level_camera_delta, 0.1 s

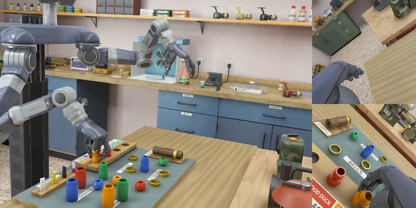R -187 452 1140, 1 100 1, 97 -1 -23, 22, tips 15 27 124, 24 65 125, 5 64 125, -10 43 55, -22 42 50. L 116 194 1551, -1 100 0, -95 -1 32, 96, tips 15 12 123, 21 -106 124, 4 -106 125, -13 -107 122, -28 -104 102. Base. Camera 511, 1 22 98, 100 -6 0

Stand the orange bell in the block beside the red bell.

R500506499500500500485t504530489i498485494m501485493r500499500l501500500 L500500500 B500500500
